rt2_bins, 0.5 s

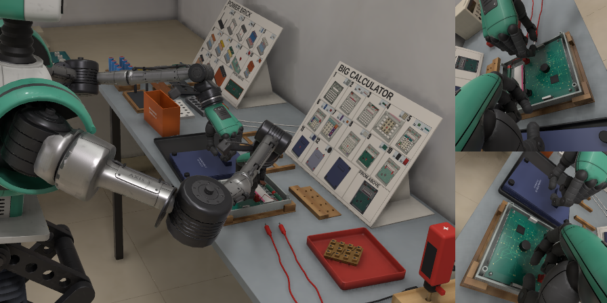R 534 -55 854, -3 -1 -100, 15 99 -1, 5, tips 18 33 107, 18 61 108, 7 44 74, -10 40 66, -22 39 59. L 539 106 872, -1 1 -100, -30 95 1, 5, tips 18 -33 106, 19 -61 108, 7 -44 74, -10 -40 66, -21 -39 59. Base. Camera -77 -1232 1618, 39 81 -44, 91 -41 5

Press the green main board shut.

0 127 173 111 130 124 118 244 128 128 128 128 128 128 128 128 128 128 128 128 128 128 128 142 160 140 126 126 199 242 128 128 128 128 128 128 128 128 128 128 128 128 128 128 128 128 128 128
